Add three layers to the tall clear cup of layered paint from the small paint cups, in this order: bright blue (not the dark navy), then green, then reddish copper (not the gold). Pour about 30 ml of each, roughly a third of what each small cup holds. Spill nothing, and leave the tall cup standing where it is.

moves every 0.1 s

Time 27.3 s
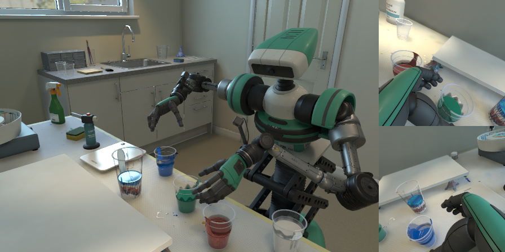C520 R481594508514564424402499481092t515493624i521601625m504600625r487601621l473599605e513580632 L509611429417554514517500599089t515505624i521401625m504401625r488401622l472401605e629624438

L480514502t500494500i500505500m500505500r500505500l500501500
L484510503t500494500i500505500m500505500r500505500l500502501
L489507502t500494500i500505500m500505500r500505500l500505502
R501500500 L493504501t500494500i500505500m500505500r500505500l500505502
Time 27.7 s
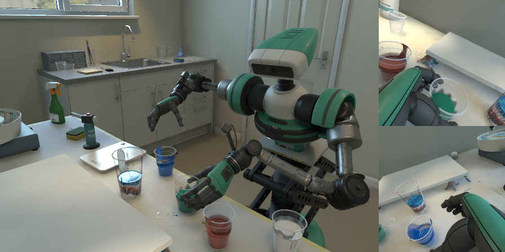C520 R481594508514564424402499481092t515493624i521601625m504600625r487601621l473599605e513580632 L502617430417554514517500599076t515498624i521407625m504407625r488407622l473405607e624626441

L496501500t500494500i500505500m500505500r500505500l500505502
Lt500495500i500505500m500505500r500505500l500506501
L500500501t500495500i500505500m500505500r500505500
Lt500495500i500505500m500505500r500505500l500504500
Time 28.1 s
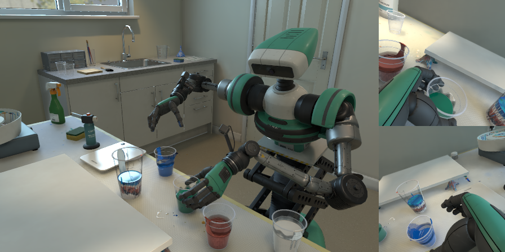C520 R481594508514564424402499481092t515493624i521601625m504600625r487601621l473599605e513580632 L501617430417554514516500599064t515492624i521413625m504413625r488413622l473414610e623626442

Lt500499500i500501500m499500500r500505500l499502500
Lt500493500i500503500m500501500r500504500
Lt500487500i500506500m500503500
Lt500483499i500508500m500504500
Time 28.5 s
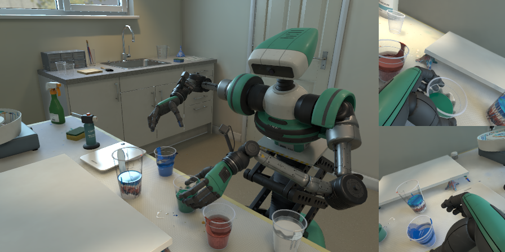C520 R481594508514564424402499481092t515493624i521601625m504600625r487601621l473599605e513580632 L501617430417554514517500599061t516491624i521414625m504414625r488417622l472416610e623626442

Lr500502500
Lt500484498i500510499m500506499r500503500l500502500
hold
hold
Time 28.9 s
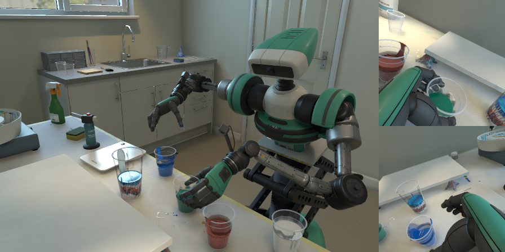C520 R481594508514564424402499481092t515493624i521601625m504600625r487601621l473599605e513580632 L501617430417554514517500599059t516489624i521416625m504415625r488418622l472418610e623626442

Lr500503500
hold
hold
L501497500
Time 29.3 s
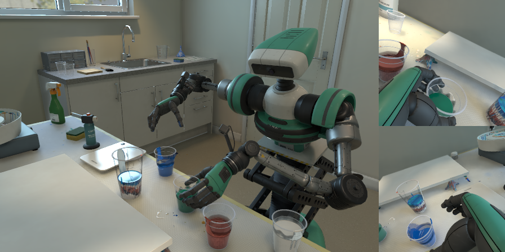C520 R481594508514564424402499481092t515493624i521601625m504600625r487601621l473599605e513580632 L501617430417554514517500599058t516489624i521416625m504415625r488419622l472418610e623626442

L500494500
L498487499498501500500
L496482500495503498500
L492476500492505497500e489483492
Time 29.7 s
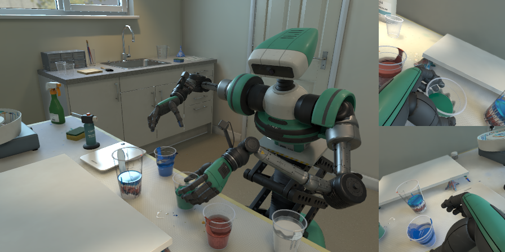C520 R481594508514564424402499481092t515493624i521601625m504600625r487601621l473599605e513580632 L500613430418555514518503598058t515489624i521416625m504415625r487418622l472418610e621624441

L486473499490507496500e485479491
L480471497488508495500e479476493
L474470498487509495500
R500499500 L469470498486509494500
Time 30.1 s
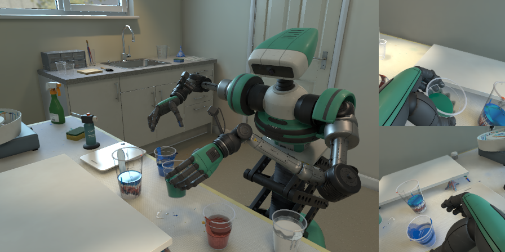C520 R481594508514564424402499481092t515493624i521601625m504600625r487601621l473599605e513580632 L491601429424563513531517594058t515489624i521416625m504415625r487418622l472418610e612614438

L465472498486509494500
L463473499487509495500t501482498i500509500m500506500l500501500
L462475500487508495500
L462478502486508495500
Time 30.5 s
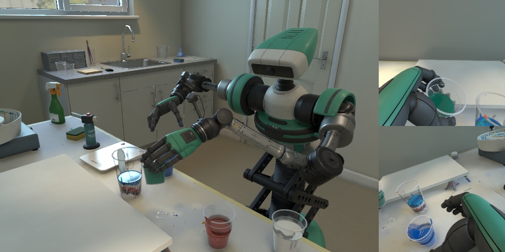C520 R481594508514564424402499481092t515493624i521601625m504600625r487601621l473599605e513580632 L476590428431572510545532584058t515489624i521416625m504416626r487418622l472419610e597601441

L464482504486509495500
L470486505488508495500
L476489506490506496500
L484493505493504498500
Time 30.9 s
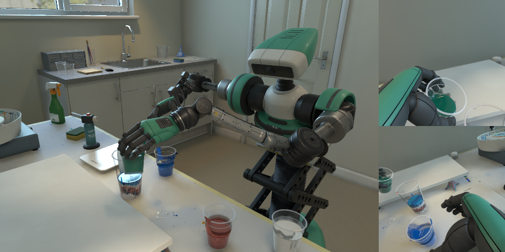C520 R481594508514564424402499481092t515493624i521601625m504600625r487601621l473599605e513580632 L463584430438578505557541571058t516489624i521416625m504416626r487419622l472419610e586589449

L491497503496502499500
L496499501498501500500
hold
hold
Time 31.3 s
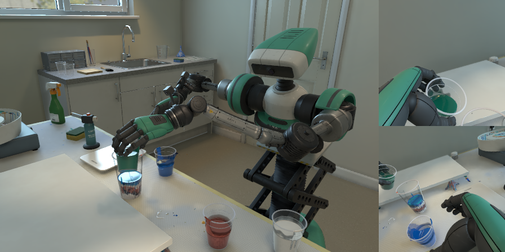C520 R481594508514564424402499481092t515493624i521601625m504600625r487601621l473599605e513580632 L460583431439579503559544568058t516489624i521416625m504416626r487419622l472419610e584587451

hold
hold
hold
hold
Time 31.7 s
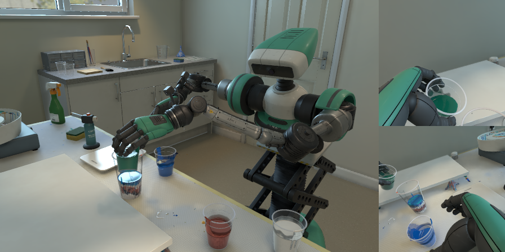C520 R481594508514564424402499481092t515493624i521601625m504600625r487601621l473599605e513580632 L460583431438579503559544568058t516489624i521416625m504416626r487419622l472419610e584588451

hold
hold
hold
hold
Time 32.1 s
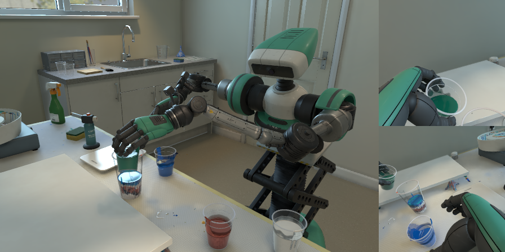C520 R481594508514564424402499481092t515493624i521601625m504600625r487601621l473599605e513580632 L460583431438579503559544568058t516489624i521416625m504416626r487419622l472419610e584588451

L500499501
L500499502498500499500
L499499505495499498500
L498499509491499498500
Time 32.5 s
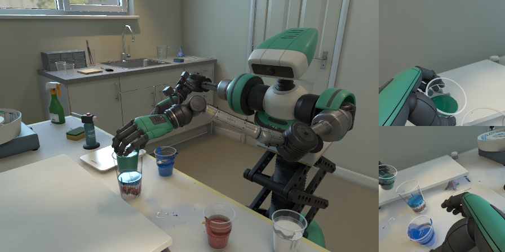C520 R481594508514564424402499481092t515493624i521601625m504600625r487601621l473599605e513580632 L460583432440580500559545567058t516489624i521416625m504416626r487419622l472419610e583587451

L497499512487499497500
L497499514484499496500e496494504
L497499515482500496500e496493504
L498500512481500496500
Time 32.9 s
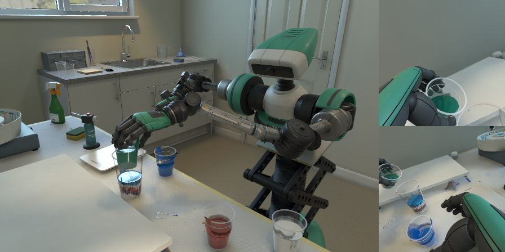C520 R481594508514564424402499481092t515493624i521601625m504600625r487601621l473599605e513580632 L458583437444581481561556556058t516489624i521416625m504416626r487419622l472419610e582585453

L498500510481500496500
L499501509481500496500
L499501508481500496500
L499501507482500497500
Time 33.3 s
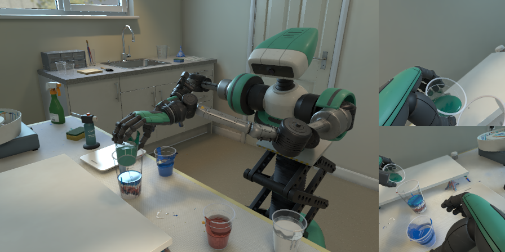C520 R481594508514564424402499481092t515493624i521601625m504600625r487601621l473599605e513580632 L458584439449575458565566538058t516489624i521416625m504416626r487419622l472419610e580585455

L499500506484500497500
L500499505488500497500
L500499503491500498500
hold
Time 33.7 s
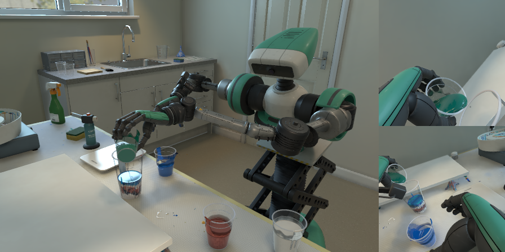C520 R481594508514564424402499481092t515493624i521601625m504600625r487601621l473599605e513580632 L458583441451567444567569525058t516489624i521416625m504416626r487419622l472419610e580585456

L500499501498500500500
hold
hold
L501499500
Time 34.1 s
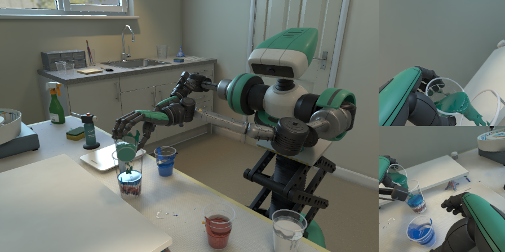C520 R481594508514564424402499481092t515493624i521601625m504600625r487601621l473599605e513580632 L457583441451566443567570524058t516489624i521416625m504416626r487419622l472419610e579585456

hold
hold
L501500500501500500500
L501500499504500501500
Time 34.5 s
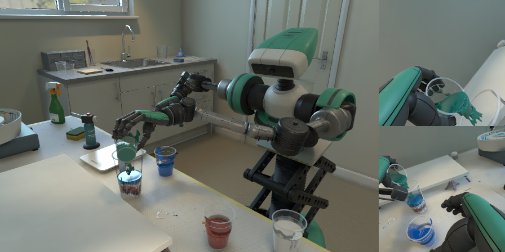C520 R481594508514564424402499481092t515493624i521601625m504600625r487601621l473599605e513580632 L458584441451567444567570524058t516489624i521416625m504416626r487419622l472419610e580585456

L501499497507500501500
L501499496511500502500
L501498495515500503500e502498497
L502498495516500503500
